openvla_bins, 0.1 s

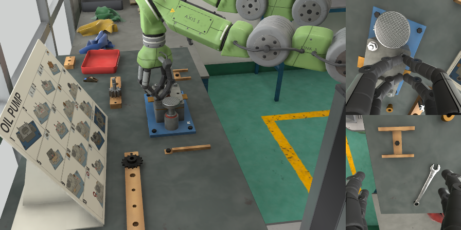R -10 -273 1339, 2 84 54, -99 9 -10, 126, tips 18 -74 147, 18 74 146, -18 74 147, -18 -75 147. L -47 -64 1046, 1 84 54, -91 24 -35, 0, tips 18 7 146, 18 -9 147, -18 -7 147, -18 7 147. Base. Camera 606, -2 -84 -54

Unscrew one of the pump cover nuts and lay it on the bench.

128 128 128 128 128 128 255 128 128 128 128 128 128 128 128 128 128 128 128 128 128 128 128 128 128 0 128 122 125 128 138 123 128 137 123 128 118 123 128 128 128
